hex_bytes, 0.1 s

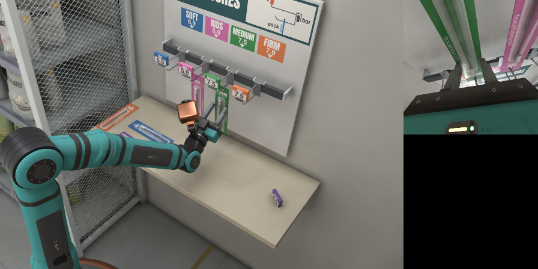R 93 874 1165, 50 -39 77, -84 0 55, 42. Camera 1111, 2 65 76, 100 -4 0

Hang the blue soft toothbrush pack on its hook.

80680480D83C8037E49DC
